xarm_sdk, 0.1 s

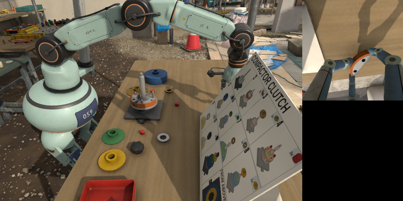R 649 181 43, 4 10 -99, 32 94 11, 56, tips 0 -7 143, 46 23 147, -45 24 147. Base. Camera 660 -575 480, -38 76 -52, 91 41 -6
arm.set_servo_cartesian([649.4, 181.5, 43.4, 173.9, 0.4, 161.5])
arm.set_gripper_position(337)
arm.move_thumb(0.0, -6.6, 143.0)
arm.move_index(46.0, 23.1, 146.7)
arm.move_middle(-44.6, 23.5, 146.9)
base.move(0.0, 0.0, 0.0)

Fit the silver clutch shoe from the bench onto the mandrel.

arm.set_servo_cartesian([647.0, 182.3, 46.1, 173.8, 0.4, 161.0])
arm.set_gripper_position(249)
arm.move_thumb(0.0, 2.5, 137.5)
arm.move_index(36.9, 15.5, 145.8)
arm.move_middle(-36.0, 15.5, 146.0)
